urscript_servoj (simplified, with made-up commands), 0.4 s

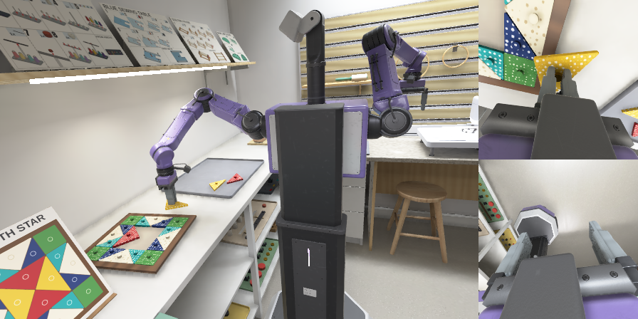R joints 162 -13 -27 98 45 -86 -5, 474 -346 323, 0 0 -100, 0 -100 0, 94. L joints 144 59 -114 113 93 -69 -48, -149 566 76, 1 -1 -100, 96 30 0, 12. Torso joints 709. Base. Camera -934 -142 564, 86 41 -32, 40 -91 -11
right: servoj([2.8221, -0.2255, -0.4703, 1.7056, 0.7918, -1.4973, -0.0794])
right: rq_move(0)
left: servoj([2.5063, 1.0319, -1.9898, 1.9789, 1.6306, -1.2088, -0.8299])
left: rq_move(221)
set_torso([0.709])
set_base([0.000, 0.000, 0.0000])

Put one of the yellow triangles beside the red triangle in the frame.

right: servoj([2.8217, -0.2269, -0.4701, 1.7078, 0.7909, -1.4930, -0.0815])
left: servoj([2.4650, 1.4739, -2.2153, 1.5658, 1.9566, -1.5755, -0.4092])
left: rq_move(254)
set_base([0.000, 0.000, 0.0003])
